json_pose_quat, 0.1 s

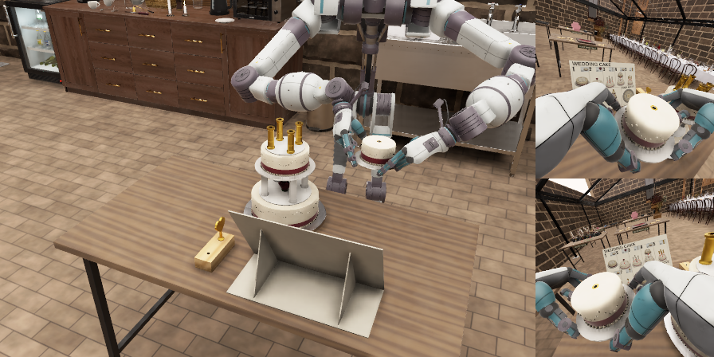R 720 27 1029, 32 64 -70, 90 -44 0, 73, tips 18 -5 153, 20 120 154, 8 56 79. L 765 116 1029, -31 -63 -72, -90 45 0, 73, tips 19 5 153, 19 -120 155, 9 -56 78. Base. Camera 2127 46 1750, -84 -20 -51, -23 97 -1
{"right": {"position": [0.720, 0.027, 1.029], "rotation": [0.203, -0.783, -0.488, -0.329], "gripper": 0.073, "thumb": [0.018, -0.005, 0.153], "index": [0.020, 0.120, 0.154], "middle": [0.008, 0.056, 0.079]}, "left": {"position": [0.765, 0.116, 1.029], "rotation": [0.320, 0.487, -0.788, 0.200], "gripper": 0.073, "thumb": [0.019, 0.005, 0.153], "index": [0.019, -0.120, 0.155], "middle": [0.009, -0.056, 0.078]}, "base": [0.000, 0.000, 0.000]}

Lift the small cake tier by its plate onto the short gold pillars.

{"right": {"position": [0.716, -0.004, 1.061], "rotation": [0.194, -0.794, -0.467, -0.338], "gripper": 0.057, "thumb": [0.022, 0.002, 0.155], "index": [0.022, 0.113, 0.156], "middle": [0.009, 0.056, 0.079]}, "left": {"position": [0.763, 0.076, 1.060], "rotation": [0.326, 0.466, -0.800, 0.191], "gripper": 0.058, "thumb": [0.026, -0.003, 0.155], "index": [0.021, -0.114, 0.156]}}
